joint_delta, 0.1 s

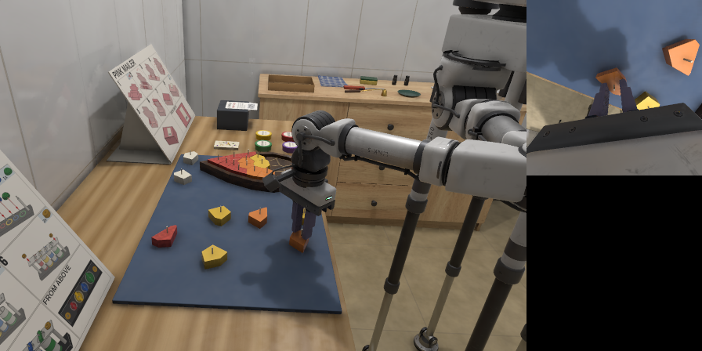R joints -65 93 94 130 90 84 98, 608 1 45, 0 -1 -100, 30 -95 1, 20. Torso joints 644. Base. Camera 967 584 531, -36 -80 -47, -92 39 5

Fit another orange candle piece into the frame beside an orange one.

R499500501501501500500480
